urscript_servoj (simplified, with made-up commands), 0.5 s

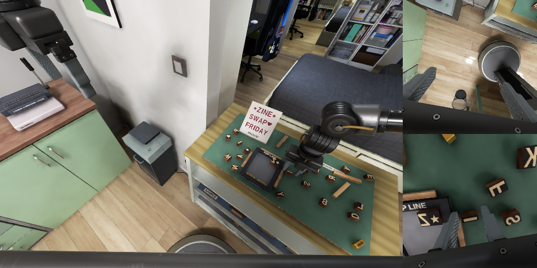R joints 93 53 -118 114 -65 -9 0, 432 -363 34, 0 1 -100, -51 -86 -1, 37. L joints 157 33 -125 115 -75 51 130, 410 270 449, 0 0 -100, -52 -86 0, 110. Torso joints 682. Camera 127 1 628, 64 1 -77, 1 -100 0
right: servoj([1.6169, 0.9205, -2.0597, 1.9961, -1.1381, -0.1500, -0.0003])
right: rq_move(168)
left: servoj([2.7324, 0.5704, -2.1777, 2.0033, -1.3137, 0.8860, 2.2764])
left: rq_move(0)
set_torso([0.682])

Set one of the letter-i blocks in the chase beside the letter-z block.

right: servoj([1.6309, 0.9244, -2.0553, 2.0060, -1.1513, -0.1401, 0.0071])
right: rq_move(224)
